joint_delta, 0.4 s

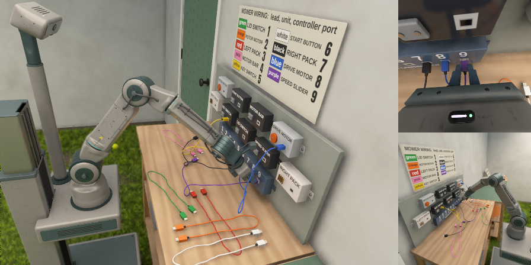R joints 5 29 -23 97 60 28 -69, 689 -193 910, 66 -1 -75, 0 -100 1, 17. Torso joints 374. Base. Camera 198 -908 1562, 29 83 -48, 95 -29 7

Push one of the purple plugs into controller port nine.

R501518502474501502509483 B500500500
